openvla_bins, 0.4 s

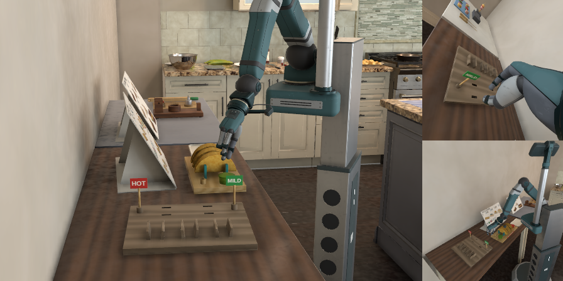R 45 44 1592, -17 98 14, -42 6 -90, 9, tips 15 29 124, 15 64 125, 6 43 74. Base. Camera 597, -1 -97 -25

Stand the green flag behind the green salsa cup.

137 131 105 147 83 142 25 128 128 128 128 128 128 128 128 128 128 128 128
